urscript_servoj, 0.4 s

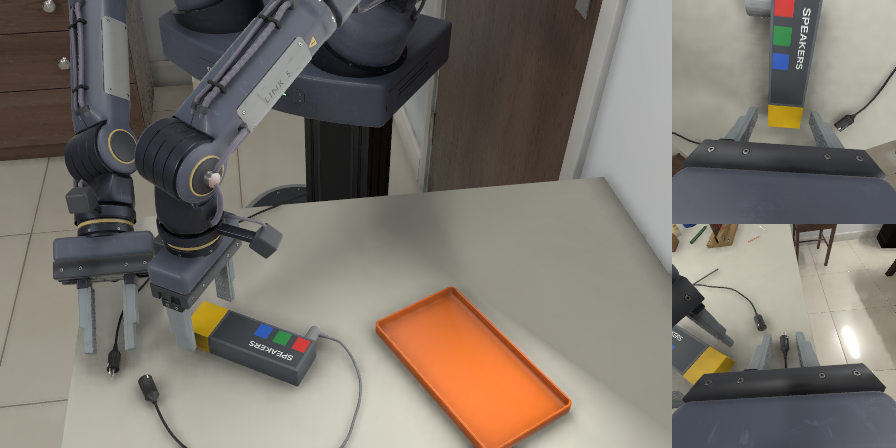R joints -26 82 -2 53 21 1 139, 707 194 30, 64 51 -58, 62 -78 0, 34. L joints 10 58 10 60 -32 64 -74, 621 263 34, 0 0 -100, 99 11 0, 75. Torso joints 456. Camera 1062 703 700, -65 -39 -66, -52 86 0
servoj([-0.4506, 1.4370, -0.0336, 0.9256, 0.3617, 0.0087, 2.4335]) # right
rq_move(177) # right
servoj([0.1779, 1.0174, 0.1732, 1.0521, -0.5584, 1.1152, -1.2897]) # left
rq_move(81) # left
set_torso([0.456])

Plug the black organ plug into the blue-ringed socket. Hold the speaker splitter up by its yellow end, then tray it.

servoj([-0.4381, 1.4787, -0.0218, 0.8870, 0.3586, 0.0024, 2.4207]) # right
servoj([0.1860, 1.0418, 0.1676, 1.0526, -0.5634, 1.0860, -1.2881]) # left
